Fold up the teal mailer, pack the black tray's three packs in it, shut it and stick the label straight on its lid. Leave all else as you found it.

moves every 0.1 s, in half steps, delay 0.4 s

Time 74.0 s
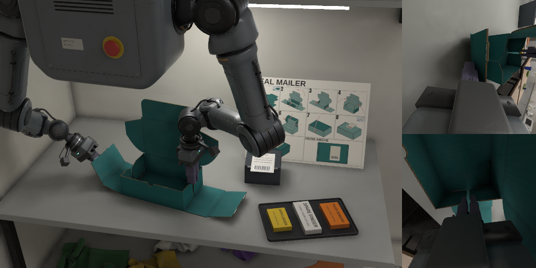C530 R486731577500600500540500592009e533651515 L412738609571570498560438449000e365651549

L509494495e491496497
L503498497e492498500
hold
L501500498
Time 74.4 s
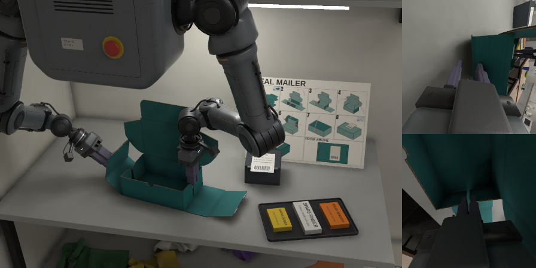C530 R486731577500600500540500592008e533651515 L417732607571570498560438450042e362650545

hold
hold
L517492486500498500500
L532484474
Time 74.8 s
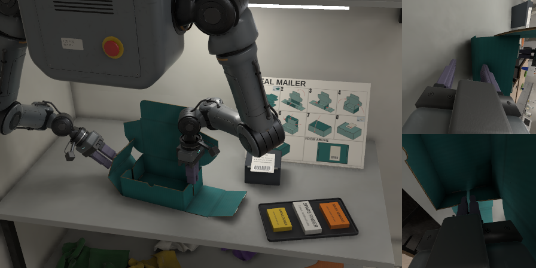C530 R486731577500600500540500592008e533651515 L418731607571570498560437450059e360649544

L543484470500498500500
L545486478501498502500
L547488482501498504500
L543492483500498508500
L535498485503494518500
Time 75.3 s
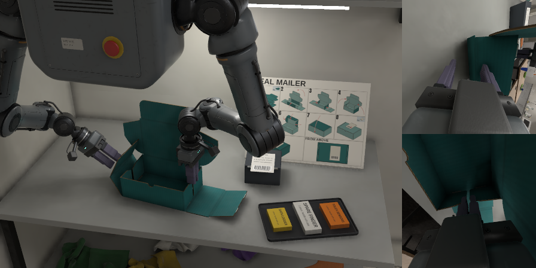C530 R486731577500600500540500592008e533651515 L421730604572570499560437450059e361649540

L526502490506490527500
L522504491506490532500
L524504490506490532500
L522506491508490533500
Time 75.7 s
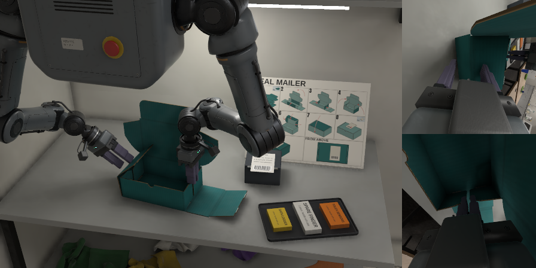C530 R486731577500600500540500592008e533651515 L431727600569572500563440451059e365650534

L520506492508490533500
L520508492506490534500
L519512492506490532493
L509522495506492527500
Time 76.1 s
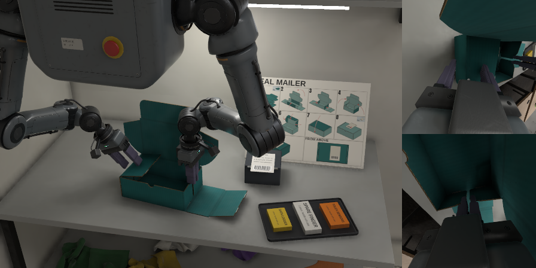C530 R486731577500600500540500592008e533651515 L436727598551586508578458454059e369650525

L499532498506496525500
L499540496503496522500
L499544496501496518485
L494538502505500511500
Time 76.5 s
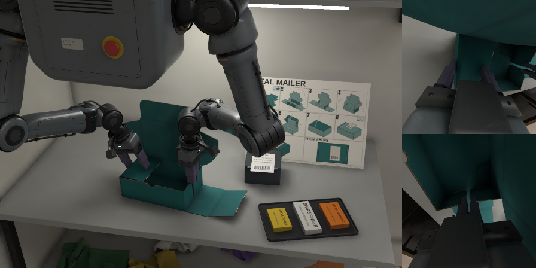C530 R486731577500600500540500592009e533651515 L441729596528595515589480459060e370649523

L501546504506502500493
L500538506507502496500
L495532510507502496500
L490530516509500495500
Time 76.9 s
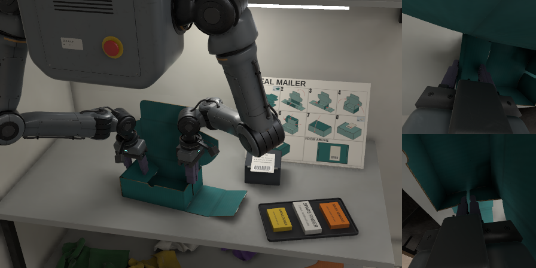C530 R486731578500600500540500592009e534651515 L439734597510598520593498463042e366650534

L488524516509500495465
L488516510
L483516507
L485516507
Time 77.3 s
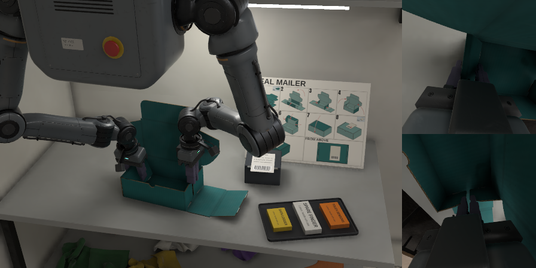C530 R486731578500600500540500592009e533651515 L438741599511596525592499462035e366651537

L485516505
hold
hold
hold
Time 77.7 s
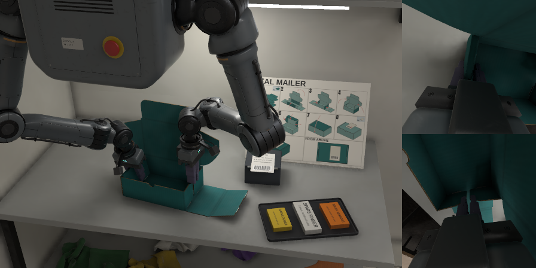C530 R486731578500600500540500592010e534651515 L438743601516595527592496462024e365650536

hold
hold
L490510503
L493504504
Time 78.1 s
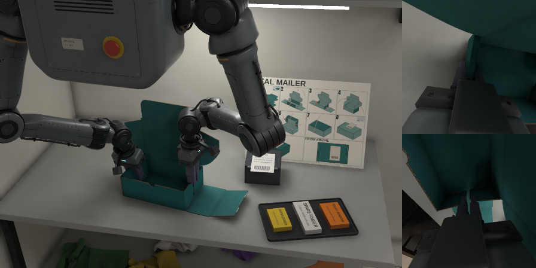C530 R487731578500600501540499592010e534651515 L438743601516595527592495462019e365650536

L493500504
L495496506
L495496506
hold
hold
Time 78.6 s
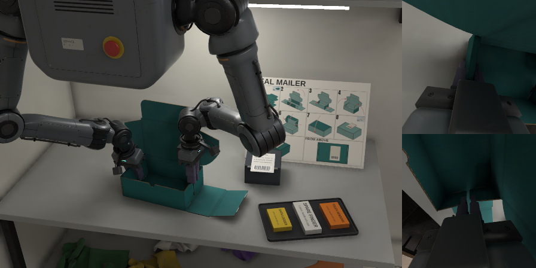C530 R487731578500600501540499592010e534651515 L437743601516595527592496462019e365650536

hold
L495500504501500504515
hold
hold
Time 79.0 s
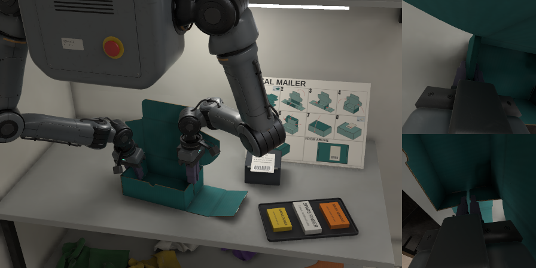C530 R487731578500600501540499592010e534651515 L437742601514595528592497462017e365650536

hold
L496500501
hold
hold
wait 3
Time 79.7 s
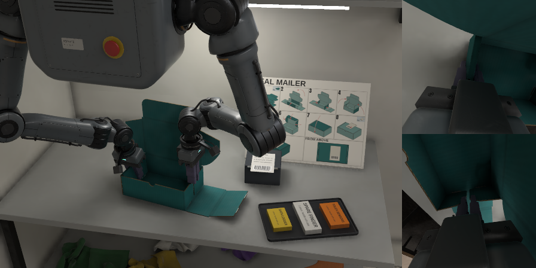C530 R487731578500600501540499592010e534651515 L437742601514595528592498462017e365650537

L499502498
L500506500
L502508499
hold
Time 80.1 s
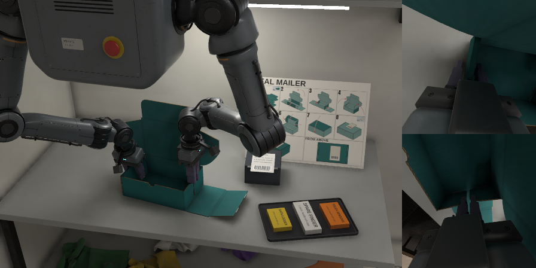C530 R487731578500600501540499592009e534651515 L437742602513595528592499462032e365650537

L499502496500500500468
hold
L498498499
hold
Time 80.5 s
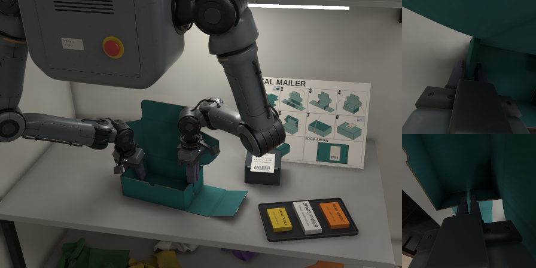C530 R487731578500600501540499592009e534651515 L437743602513595528592499462032e365651538

L499498498
hold
hold
hold
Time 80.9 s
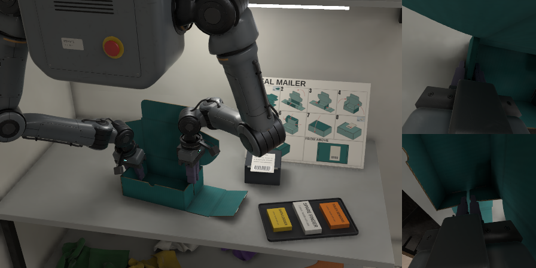C530 R487731578500600501540499592009e534651515 L437743602513595528592499462018e365650537

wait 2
L503500497499502498507
hold
L502504499505500496500
L504510505513500494500
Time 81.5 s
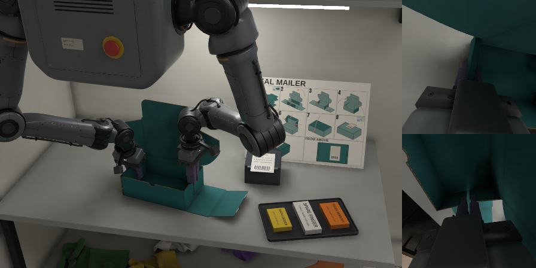C530 R487731578500600501540499592009e534651515 L437742602512595529592500462013e365650538

L503512510520502492500
L502516508517502493500
L502518506513500494500
L502518506511500495500
L501518504509500495500
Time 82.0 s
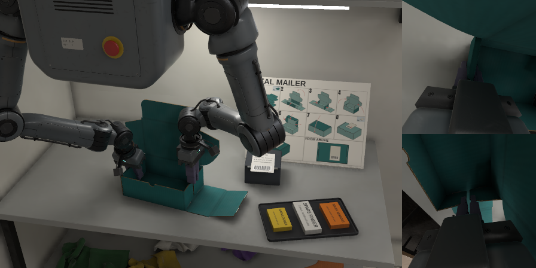C530 R486731578500600501540499592009e534651515 L437743603514593534592500462014e364650538

L502520506511500495505
L501522504511502495500
hold
hold
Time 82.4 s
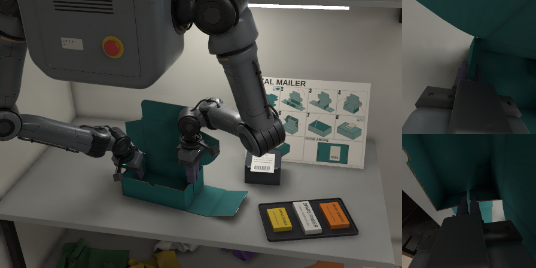C530 R486731578500600501540499592009e534651515 L438743605518589542592499462014e363650538

hold
L501522504508502498516
hold
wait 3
L499522502508500498500
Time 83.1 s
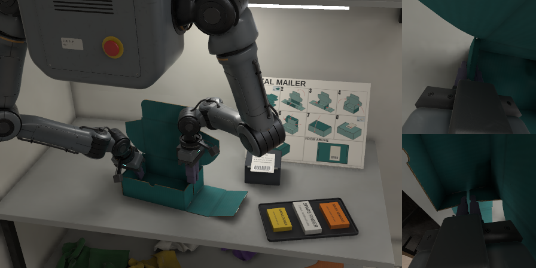C530 R486731578500600501540499592009e534651515 L438743605519588543592499462014e363650537

L497522503508498500500
L495522504509496503500
L493522504510494505500
L491522505511494507500
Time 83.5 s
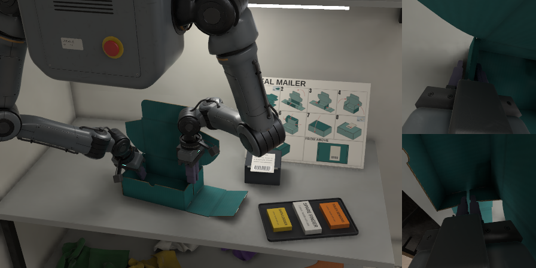C530 R486731578500600501540499592009e534651515 L438743605519588543592499461030e363650537

L493522504510496505500
L495524504509496501500
L498520501504498499500
L499512496495500497500
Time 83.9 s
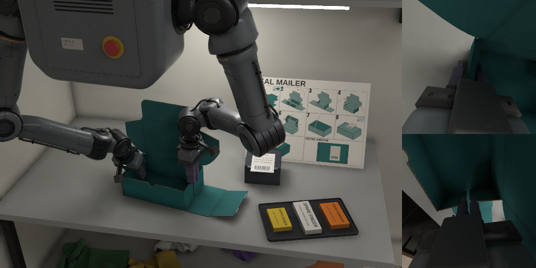C530 R486731578500600501540499592009e534651515 L437743605516588545593502463030e364650537

L502504493491502497500
L503496491488504495500
L503492491489504497500
L498494494
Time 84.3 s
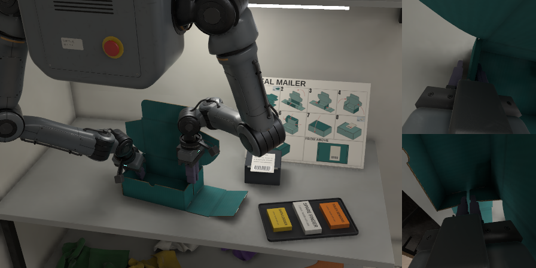C530 R486731578500600501540499592009e534651515 L437743605513588546593505464030e365651537

hold
hold
hold
hold
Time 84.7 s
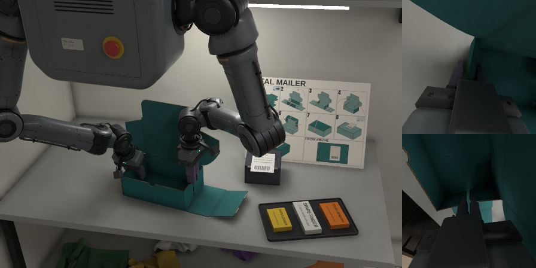C530 R486731578500600501540499592009e534651515 L437743604515592536592500462030e364650537

hold
L499502496
hold
L499502496
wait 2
R512482486497514503491 L499502498500500500470
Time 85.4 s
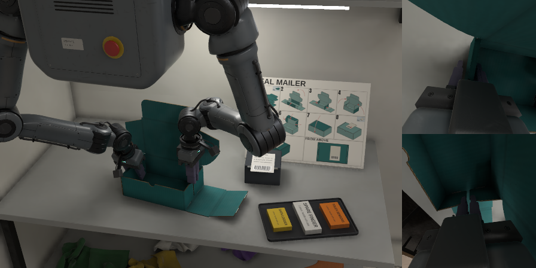C530 R487731578500600501540499592009e534651515 L437742603515592536592500462030e364650537

R530456480497532503500e453514443
R551466476497552505500e452512427
R568496471495570506500e478502427
R580512467495576506500e498494432
R582516469498576507500e505490434
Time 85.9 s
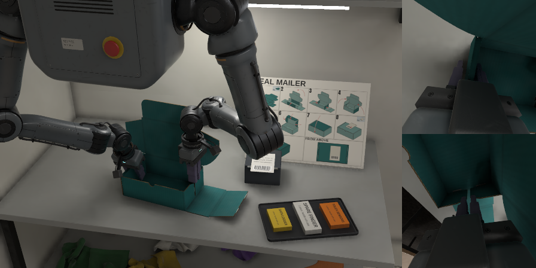C530 R489728576499600500547501588010e533652512 L437743603515592536592500462030e364650537

R584520466498576507500e504488438
R585522464497576505500
R586522465497574505500
R582528467498574507500
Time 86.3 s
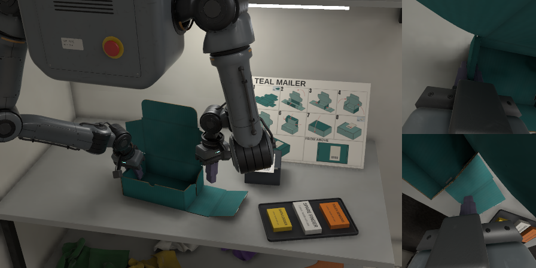C530 R503727570494600499584506554000e526653497 L437743603516592536592500462014e364650537

R561548475498572507500
R539564484497564505500
R519544492499538502500
hold
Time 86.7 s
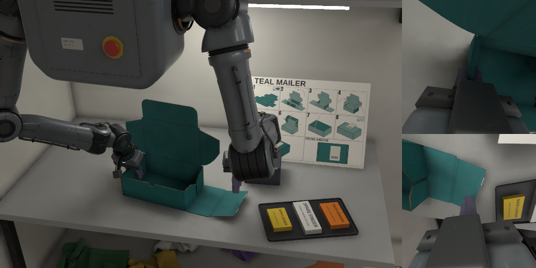C530 R522731562489599502599511499000e526650485 L437743603515592536592500462013e364650537

R498502501
hold
hold
hold
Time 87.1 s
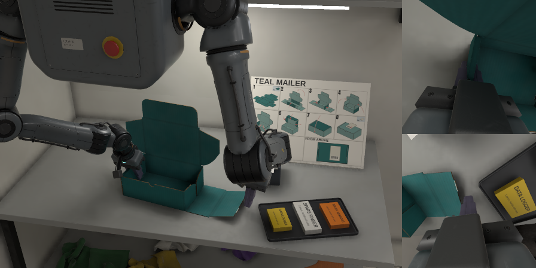C530 R530741559486599505591514461000e523650482 L437743603515592536592500462013e364650537

R499500502
hold
hold
hold
R496516501509500503500
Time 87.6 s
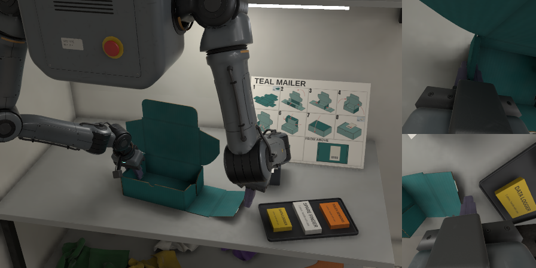C530 R530741559487599505591514462000e523649481 L437743603515592536592500462013e364650537

R492530502517500509500
R490526501517500514500
R485510507515500514500
R482488510516498518500
R480470508518498524500
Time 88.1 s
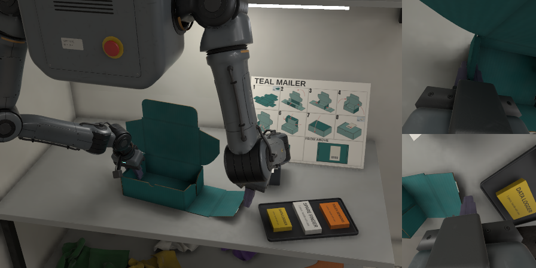C530 R529743560486599508591516462000e524649481 L437743603515592536592500462013e364650537

R474460510520496525500
R464460513520496525500
R457468517521496527500
R456480520520494525500
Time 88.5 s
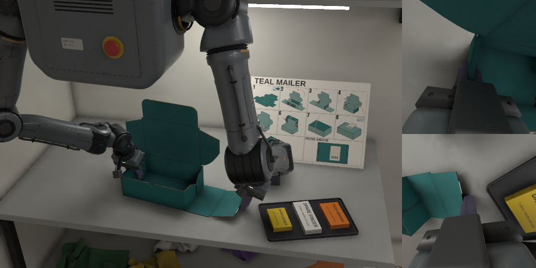C530 R526745561474595520589531466000e524649479 L437743603515592536592500462013e364650537

R464502517520494523500
R472522513517494522500
R480530508510496514500
R485530507
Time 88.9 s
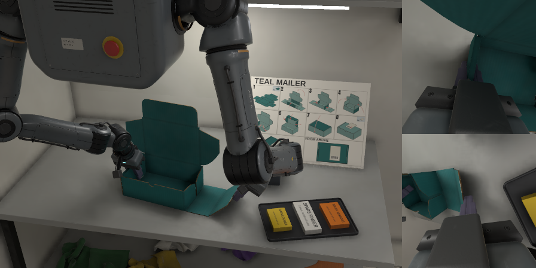C530 R519736564456584533581552475000e523648478 L437743603515592536592500462013e364650537

R488514502
R490492501500500500540
R486476502500500500540
R481468506500500500540
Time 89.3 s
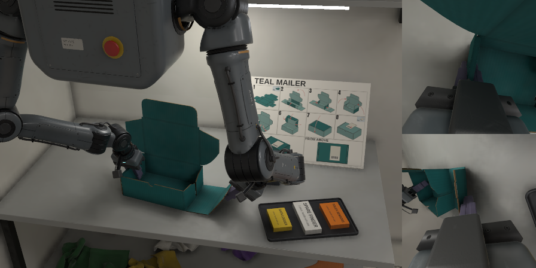C530 R513739567444572540573566484000e524650483 L437743603515592536592500462013e364650537

R476470510500500500540
R474476510500500500540
R476482510500498500540
R477488507498498501537
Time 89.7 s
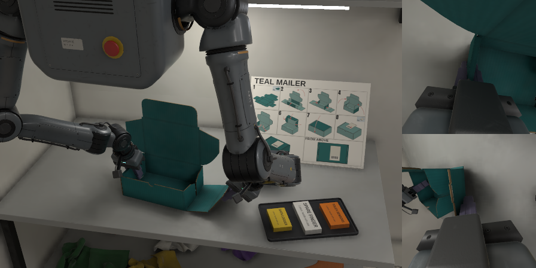C530 R511739567443572540573566484000e523650483 L437743603515592536592500462013e364650537

R482494503
R489498499500500500500
R495502497
hold
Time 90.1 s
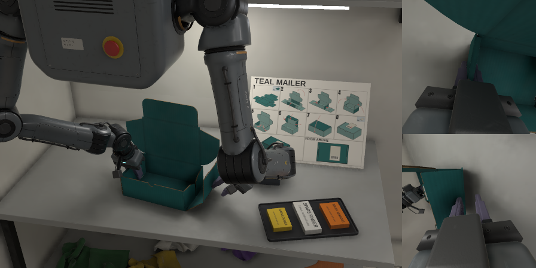C530 R506733570444572541573566485038e520650480 L437743603515592536592500461013e363650537

hold
R480492504499502498500
R462484507
R454484512
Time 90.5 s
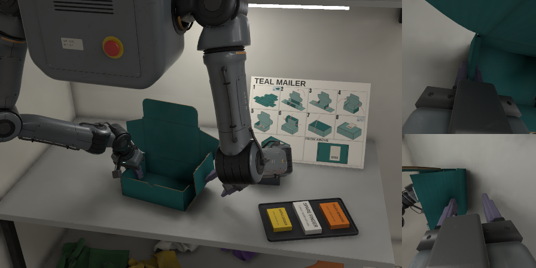C530 R504731570443572540573567484060e519650480 L437743603516592536592500461013e363650537

R455486516e465502500
R455488518499502496500
R457494517495504491500
R467500514492504481500
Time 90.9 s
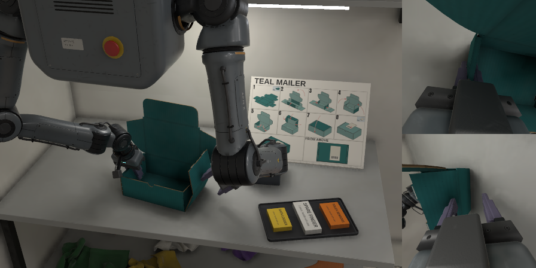C530 R500730571444572541573566484060e516650479 L437743603516592536592500461013e363650537

R473500515490506474500
R474502512487506471500
R476504510486508469500
R478506509486508467500
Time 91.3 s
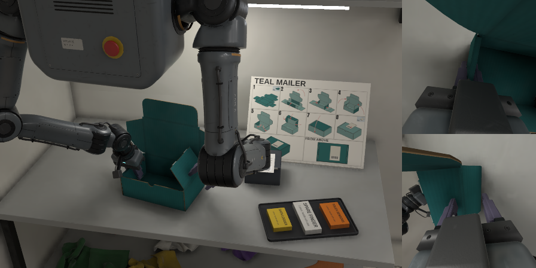C530 R491727575447575540575563481060e508650479 L437743603516592536592499461013e363650537

R480508508486508467500
R480508510486508469500
R483510505486508469496
R494522500489506472500
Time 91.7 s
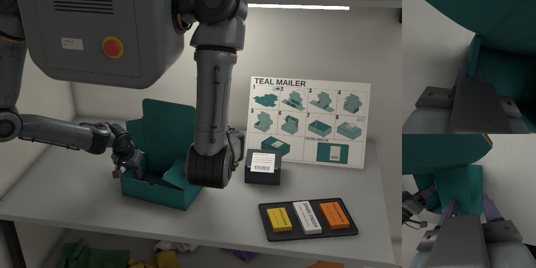C530 R485727577466587535586544473060e501648476 L437743603515592537592500462013e364650537

R503534497490504476500
R505538496492504480500
R506538498492504481489
R513538500500504485500
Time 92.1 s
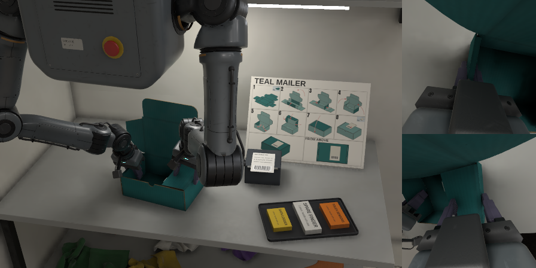C530 R481729579489596526591520464061e510651481 L437743603515592537592500462013e364650537

R511538507510502493500
R514536506513500494500
R521530506511500495460
R518518505507500496460
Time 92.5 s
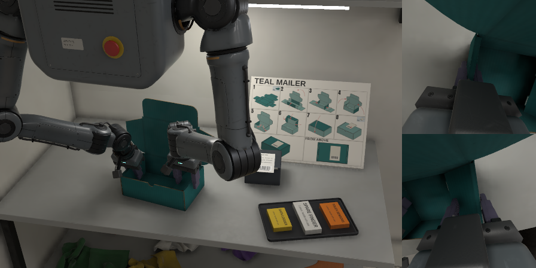C530 R483735579507598520592502460048e518653493 L437743603515592537592500462013e363650537

R509506501504500499490
R508504500501500498490
R510504499498502494490
R512502498498502494490
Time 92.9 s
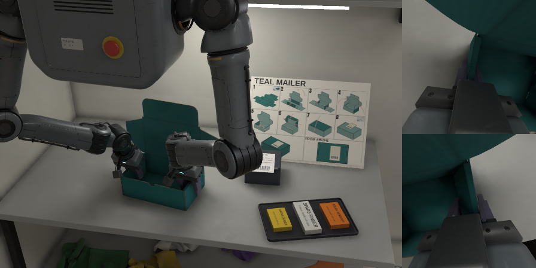C530 R486742580511596527592500460033e518653494 L437743603515592536593499462013e364650537

R512502498498500494490
R510502497498502494490
R506502500498502494490
R504502501498502494491
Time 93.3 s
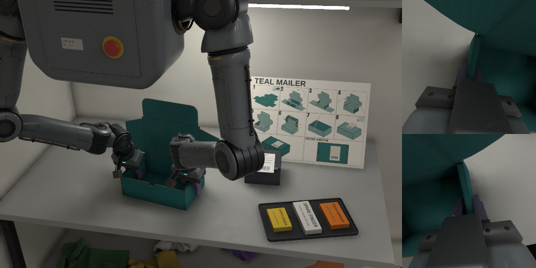C530 R486742580510595529592503460024e519653492 L437743603515592537593500462013e364650537

R504502501499502496492
R502502501499502496492
hold
hold
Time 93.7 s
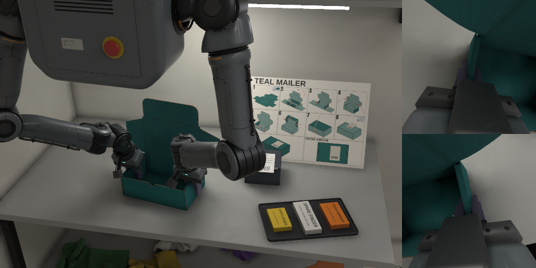C530 R487742579510595529592502460017e520653492 L437743603515592537593500462013e364650537

hold
hold
hold
hold
R502502501499502498514
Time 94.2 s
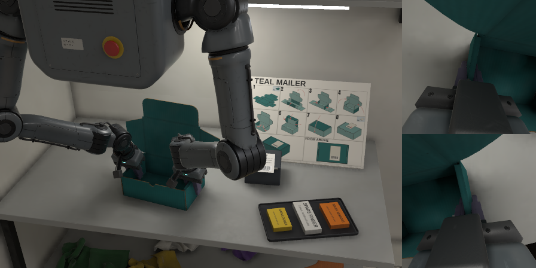C530 R488742579511595529592501461016e520653492 L437743603515592537593500462013e364650537

hold
hold
hold
hold
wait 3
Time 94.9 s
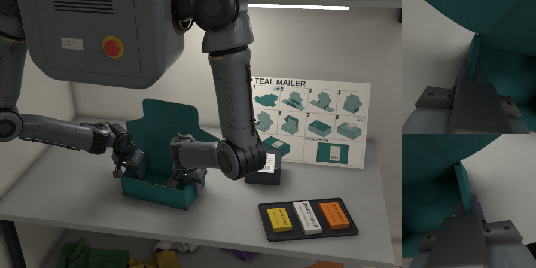C530 R488742579511595529592501460016e520653492 L437743603515592537593500462013e364650537

R503502503499498498500
R504504507500496500500
R505502509500496500470
R503500503
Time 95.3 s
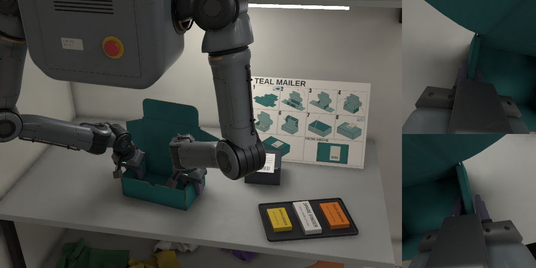C530 R488742580512595529592501460030e520653493 L437743603515592536593500462013e364650537

R502496501
hold
R504498499
hold
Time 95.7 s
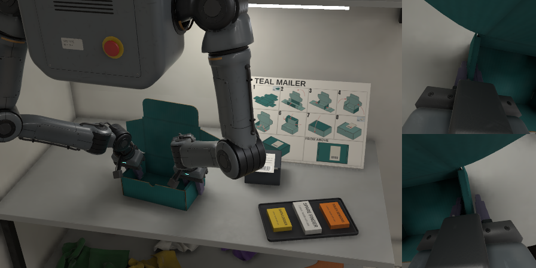C530 R488743581511595529593500462030e520653494 L437743603515592537593500462013e364650537

hold
hold
R498500501500500500507
hold
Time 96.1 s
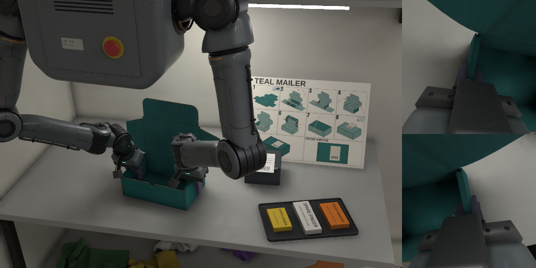C530 R489742581512595529592500462013e520653493 L437743603516592536592499462013e364650537

R501504502504500499500
R504512507513500496500
R505514509519500492500
R505516509517500493505
R504516507513500496507
R504516505511500496505
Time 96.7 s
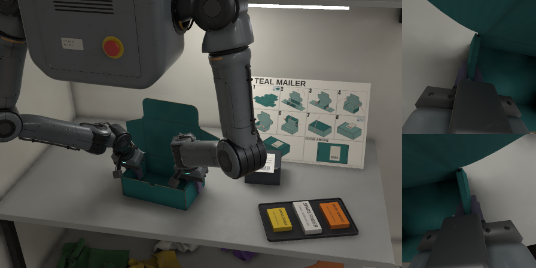C530 R489742581512595529593500462013e520653494 L437743603515592537593500462013e364650537

R504516505511500495500
R504520507511500495500
R504520505511500495500
R506520505
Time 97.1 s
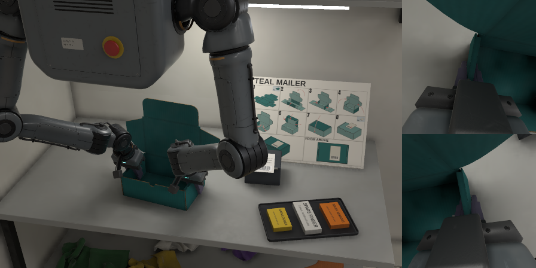C530 R490744583516590540593500462014e521653494 L437743603515592536593500462013e364650537

hold
hold
R506520505510500497516
hold
